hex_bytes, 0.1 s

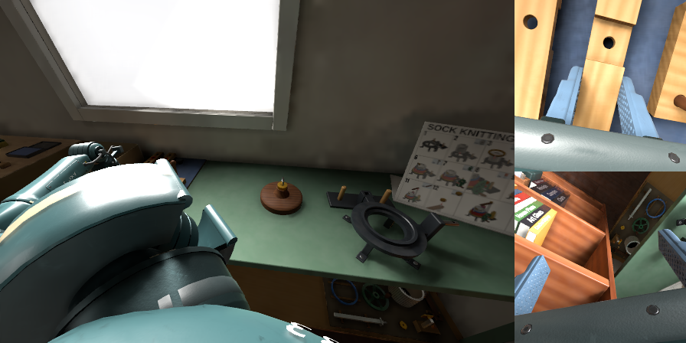R 449 74 -65, 0 100 0, -61 0 79, 110. L -469 442 494, 5 94 34, 99 -1 -12, 36. Base. Head 52 36. Camera 479, 0 59 81, 100 0 0

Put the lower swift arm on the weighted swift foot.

800800800800800800000800800800800800800FE5800800800800800
